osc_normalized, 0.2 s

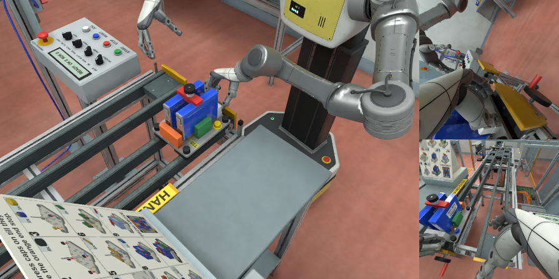R 563 -229 173, -25 46 -85, 96 -1 -29, 104, tips 9 -10 133, 25 112 135, 7 113 135, -11 113 131. L 529 -10 53, 44 -1 -90, 2 100 0, 46, tips 14 -20 133, 26 -82 136, 7 -82 135, -11 -44 71. Base. Camera 1049 573 815, -41 -48 -78, -77 64 0

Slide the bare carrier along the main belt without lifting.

[-0.003, 0.000, 0.002, 0.000, 0.000, 0.000, -1.00, 0.000, 0.000, 0.000, 0.000, 0.000, 0.000, 0.000, 0.000, 0.000, 0.000, 0.000, 0.000, 0.084, 0.010, 0.003, 0.000, 0.000, 0.000, 0.11, 0.000, -0.007, 0.002, 0.000, 0.000, 0.000, 0.000, 0.000, 0.000, 0.000, 0.000, 0.000, -0.002, 0.000, -0.001]
